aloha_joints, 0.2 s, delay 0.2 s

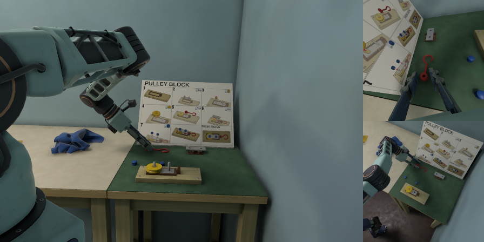R joints -12 81 56 67 -108 84 -58, 659 276 27, 54 -43 -72, -63 -78 0, 36. Torso joints 411. Base. Camera -37 -305 364, 83 50 -25, 53 -85 4
[-0.214, 1.416, 0.984, 1.171, -1.878, 1.457, -1.008, 0.26, 0.411, 0.000, 0.000, 0.000]

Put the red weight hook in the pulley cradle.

[-0.214, 1.416, 0.983, 1.170, -1.878, 1.458, -1.009, 0.09, 0.411, 0.000, 0.000, 0.000]
